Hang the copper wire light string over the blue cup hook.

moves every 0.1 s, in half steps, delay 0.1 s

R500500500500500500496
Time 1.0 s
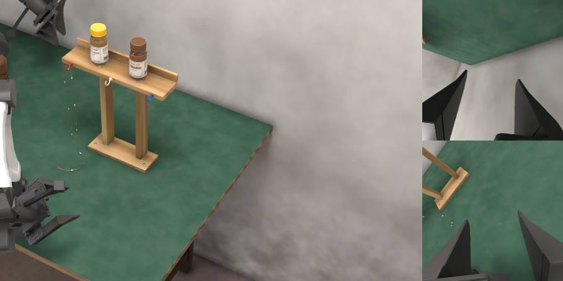C541 R446801535561559552545528415075 L413799701575565485507514599075

R505498503493494494500
R511492511483486487496
R518486519469474477500
R523482531457466468496
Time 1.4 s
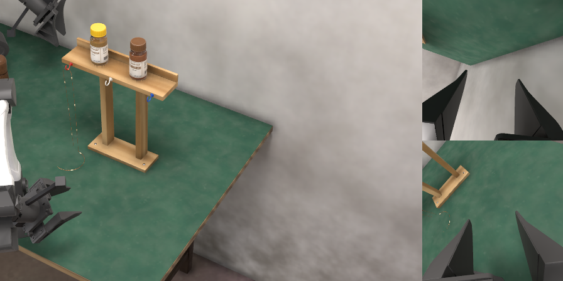C541 R448800537561560552554516418068 L413799701575565485507514599075

R525482538453462460500
R522480541451462458497
R517480546453460458500
R512480549453460458496
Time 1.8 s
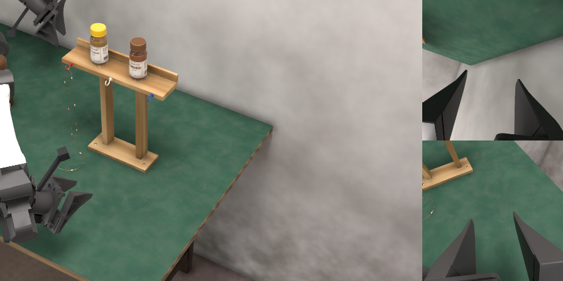C541 R452796545564560548573474437061 L413799701575565485507514599075

R509480552454460456500
R506480553454462455497
R502480552456462455500
R497482551458462456496
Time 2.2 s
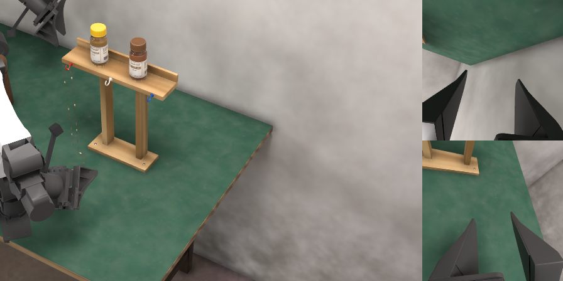C541 R454792554568556547572437471054 L413799701575565485507514599075

R492482552459460454500
R488480551459460452497
R488480551459460452500
R486482550461460452496
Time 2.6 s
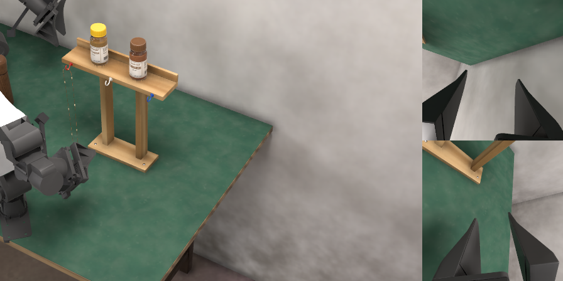C541 R452788564571548551551414510047 L413799701575565485507514599075

R484484552462460450500
R483484549464460451496
R481482547464458449500
R480480544464458449497
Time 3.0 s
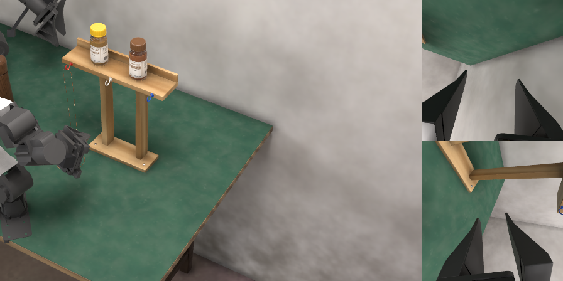C541 R449785574571539559514411543039 L413799701575565485507514599075

R478482544465458447500
R478484542467460447496
R478484542468460448500
R478482544469460446497
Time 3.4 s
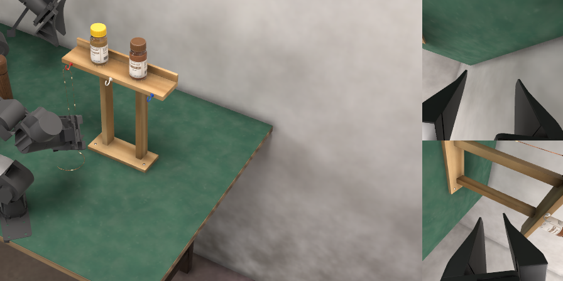C541 R445781582565530570469426560032 L413799701575565485507514599075

R478482544471460447500
R476484543471458445496
R476486543474460443500
R477486546476460442500
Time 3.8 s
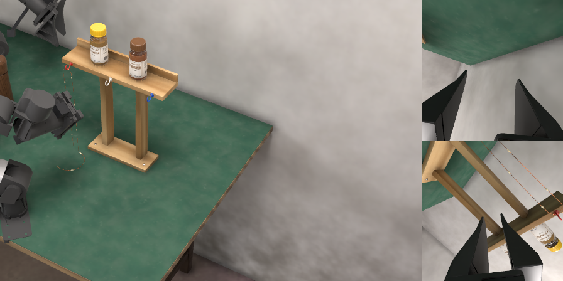C541 R440778591553523582430457557025 L413799701575565485507514599075

R477488546480462445500
R478492542480466451500
R481496532484474460500
R486498523489482470500
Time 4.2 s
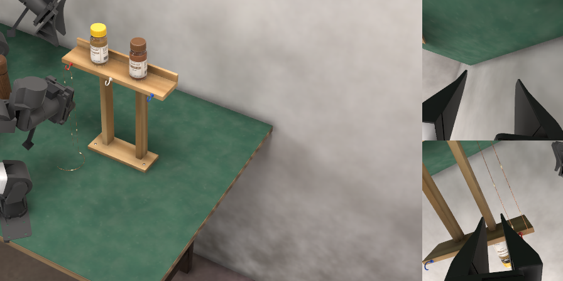C541 R435776599539520590410491542025 L413799701575565485507514599075

R492498514495488480500
R498500508
R501500502
R502500501498500499500
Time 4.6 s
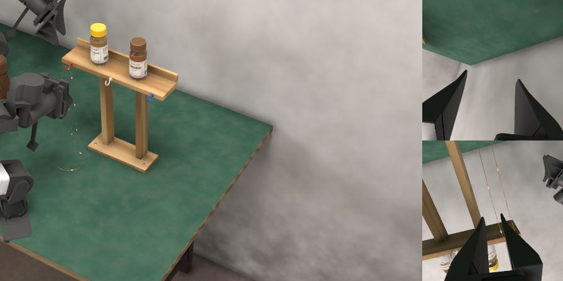C541 R434775601536519591407499537025 L413799701575565485507514599075

hold
hold
R503500505501498498500
R505504514501496498500
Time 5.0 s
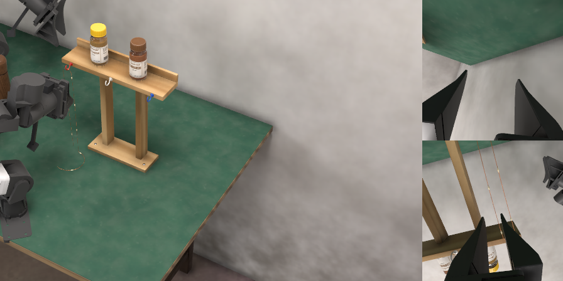C541 R434776602536519591407499536025 L413799701575565485507514599075

R507508521501494498500
R508512523498492499500
R507512519
hold
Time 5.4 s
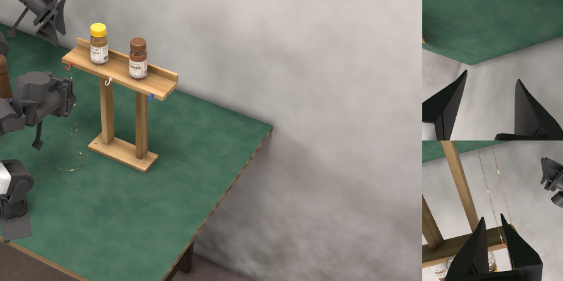C541 R436777605532519593406500533025 L413799701575565485507514599075

R501504504500498500500
hold
hold
R501502502
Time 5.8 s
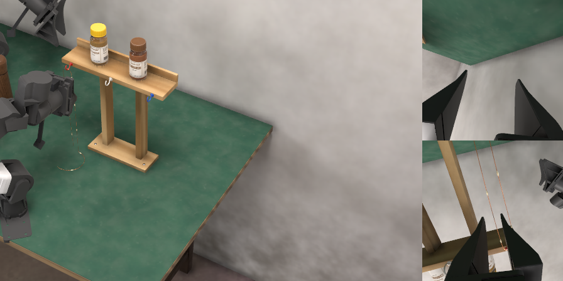C541 R436777606531519593405500532025 L413799701575565485507514599075

R505502512500496500500
R510500523500494500500
R509502527500494500500
R506500524
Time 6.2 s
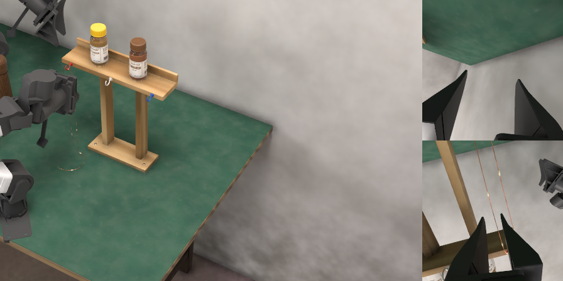C541 R437777609528520594404500529025 L413799701575565485507514599075

R505498514
hold
hold
R501498502500500500475
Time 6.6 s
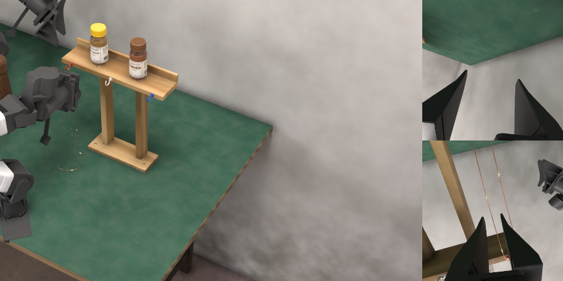C541 R438777611528519594404500528025 L413799701575565485507514599075

hold
hold
R502496501
hold
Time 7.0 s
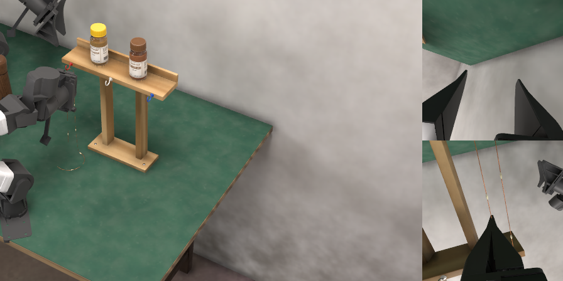C541 R438778611528520594404500528000 L413799701575565485507514599075

hold
R502482501
R502468501
R502460501
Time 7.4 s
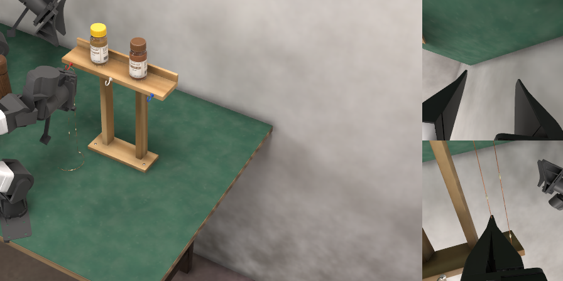C541 R438775611528520594404500528000 L413799701575565485507514599075

R501466498
R494478490
R490488477
R488496460
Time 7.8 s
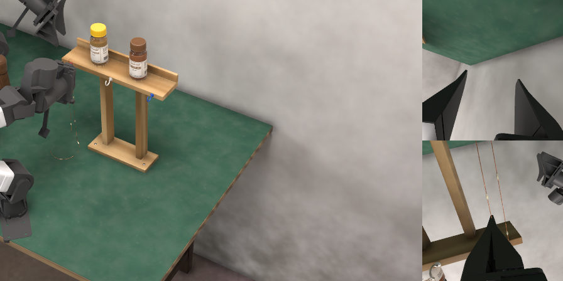C541 R437770609528519594404500529000 L413799701575565485507514599075

R492498446500502500500
R510496439501506498500
R533496439501510498500
R554496444
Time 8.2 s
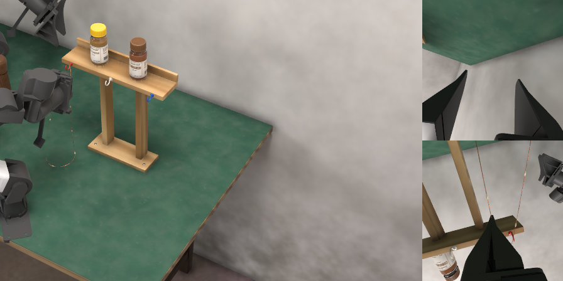C541 R440771598532520592406500533000 L413799701575565485507514599075

R567500452
R578502457502506501500
R580502457502512501500
R580500457501514498500
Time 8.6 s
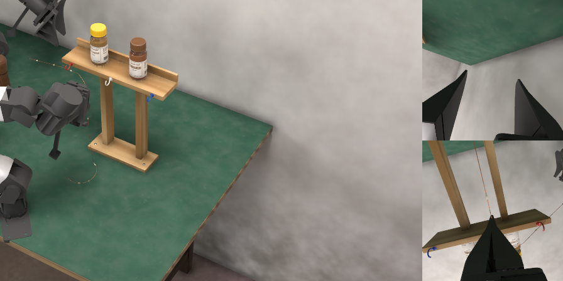C541 R454772588537520591407499538000 L413799701575565485507514599075

R582498458501514498500
R586500457500514500500
R586502459500514500500
R585500461
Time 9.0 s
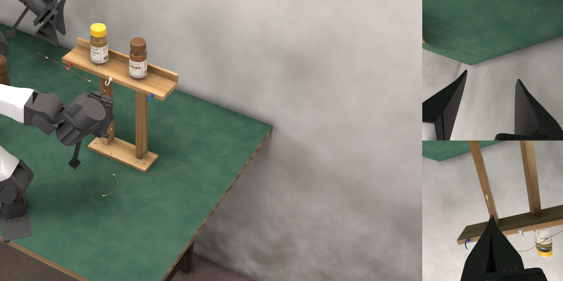C541 R470772580545520587411499546000 L413799701575565485507514599075

R582498464501504498500
R573498474
R557498486
R544496497
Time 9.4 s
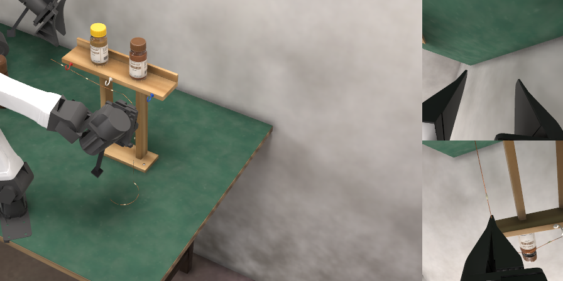C541 R483773575547519586412499548000 L413799701575565485507514599075

R532498504
R522498512
R513498512
R509498506
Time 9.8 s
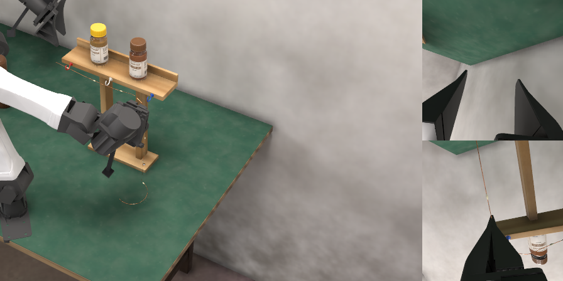C541 R488772576547519586412499548000 L413799701575565485507514599075

hold
hold
hold
hold
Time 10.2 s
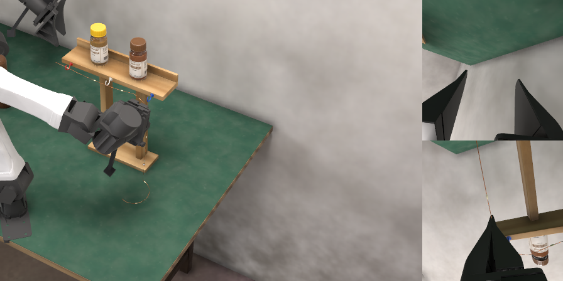C541 R488772576547519586412500548000 L413799701575565485507514599075

hold
hold
hold
hold
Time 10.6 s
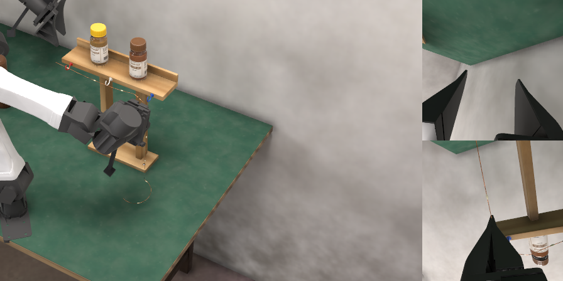C541 R488772576547519586412500548000 L413799701575565485507514599075

hold
hold
hold
hold
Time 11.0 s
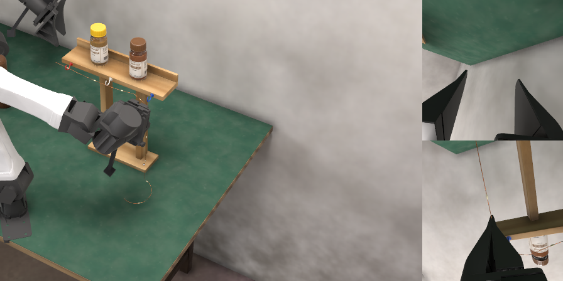C541 R488772576547519586412500548000 L413799701575565485507514599075

hold
hold
hold
hold
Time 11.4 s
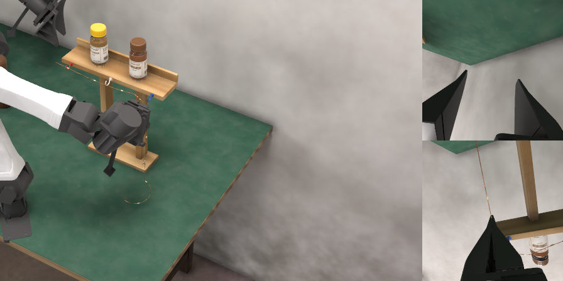C541 R488772576547519586412500548000 L413799701575565485507514599075

hold
hold
hold
R515500492
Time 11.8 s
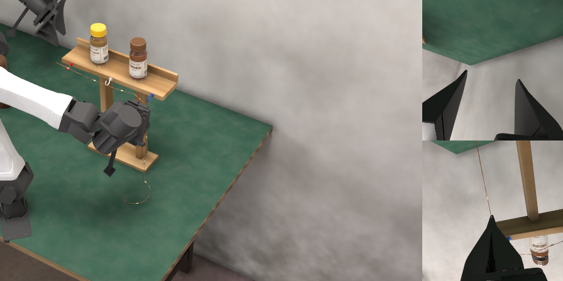C541 R488772576547519586412500548000 L413799701575565485507514599075

R528500481
R538498475
R539494469
R539494471
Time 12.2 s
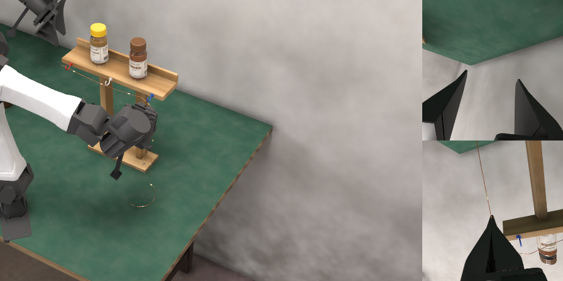C541 R494772572547519586412500548000 L413799701575565485507514599075

R535498476
R523500485
hold
R502498499
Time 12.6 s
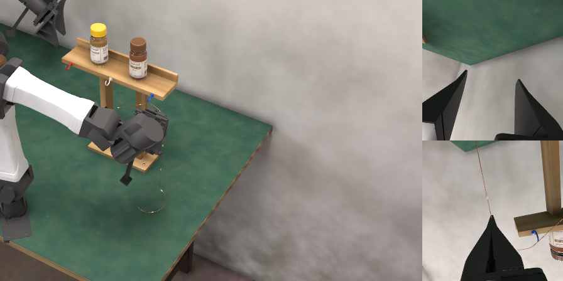C541 R499772569547519586412500548000 L413799701575565485507514599075

hold
hold
hold
hold
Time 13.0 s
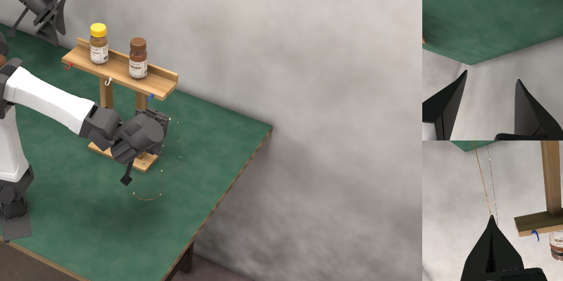C541 R499772569547520586412500548000 L413799701575565485507514599075

hold
hold
hold
hold
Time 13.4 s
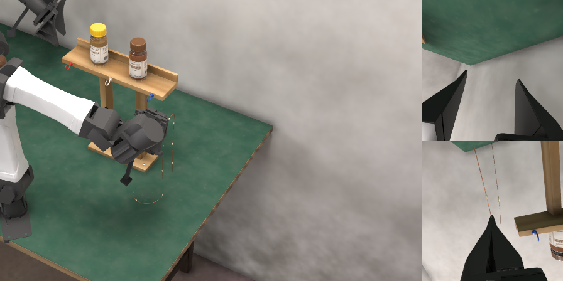C541 R499772569547520586412500548000 L413799701575565485507514599075

hold
hold
hold
hold
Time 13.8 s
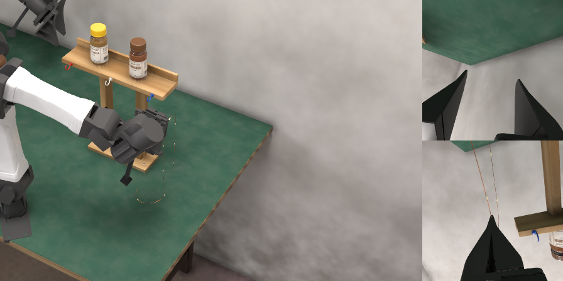C541 R499772569547519586412500548000 L413799701575565485507514599075

hold
hold
hold
hold
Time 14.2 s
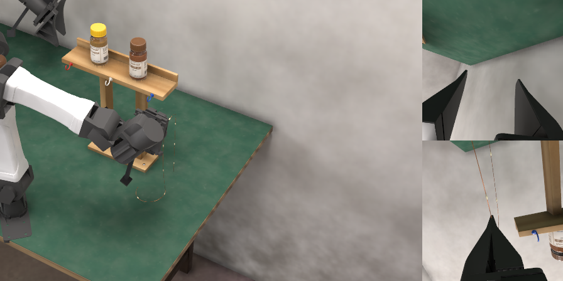C541 R499772569547519586412500548000 L413799701575565485507514599075

hold
hold
hold
hold
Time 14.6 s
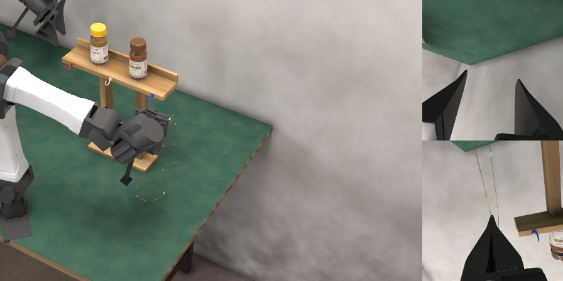C541 R499772569547519586412500548000 L413799701575565485507514599075

hold
hold
hold
hold
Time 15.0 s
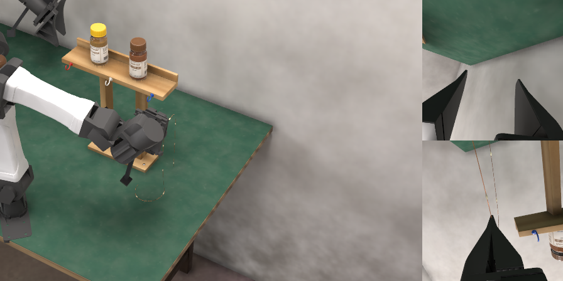C541 R499772569547519586412500548000 L413799701575565485507514599075

hold
hold
hold
hold
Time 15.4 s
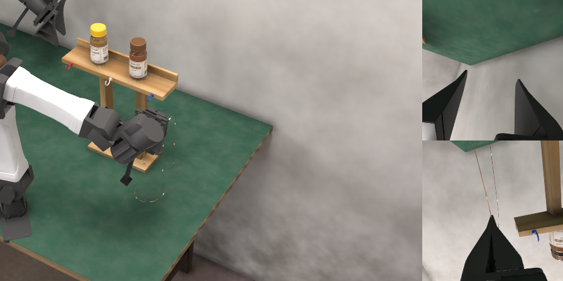C541 R499772569547519586412500548000 L413799701575565485507514599075

hold
R499492498501506498500
R495486495501512498500
R486478496500520500500
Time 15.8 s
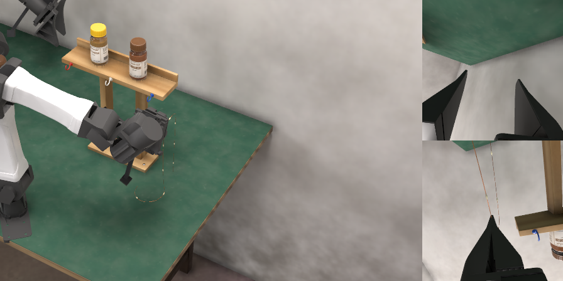C541 R499771568550519584414500551000 L413799701575565485507514599075

R482472497500528500500
R476470498500536500500
R470472502500538500500
R467476508500540500500
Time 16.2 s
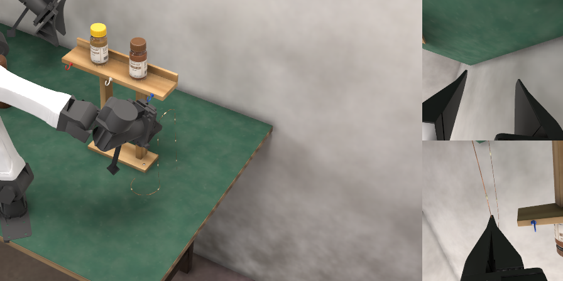C541 R494765568567519571427500569000 L413799701575565485507514599075

R464482511500542500500
R463490515500544500500
R464496519500544500500
R465502524499542502500
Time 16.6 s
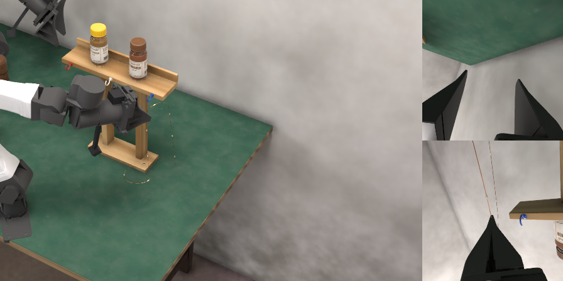C541 R487762572585518549450501587000 L413799701575565485507514599075

R464504526499540502500
R466506526499538502500
R470506525499536502500
R475506522499530502500
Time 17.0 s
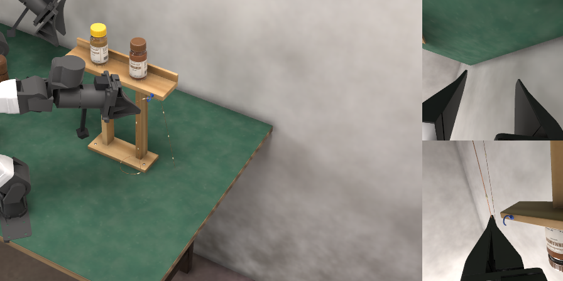C541 R481762577595519526474500597000 L413799701575565485507514599075

R478504519500522500500
R484502512500514500500
R492502508500508500500
hold
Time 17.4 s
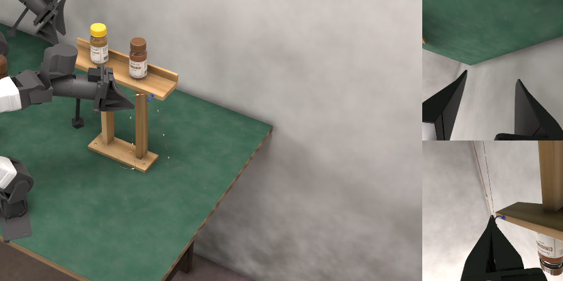C541 R479762580597519515485500599000 L413799701575565485507514599075

hold
hold
hold
hold
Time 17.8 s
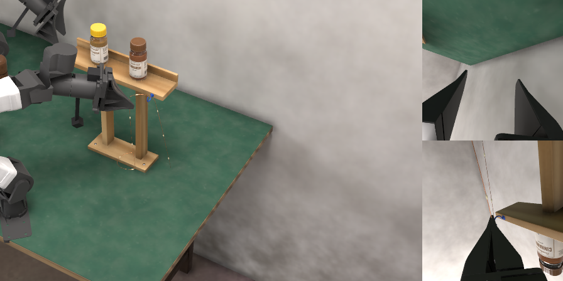C541 R478762580597519515485500599000 L413799701575565485507514599075

hold
hold
hold
hold
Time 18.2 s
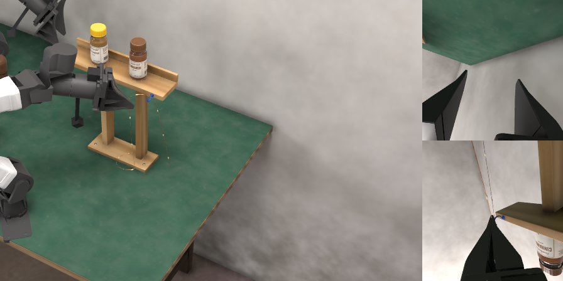C541 R478762580597519515485500599000 L413799701575565485507514599075

hold
hold
hold
hold
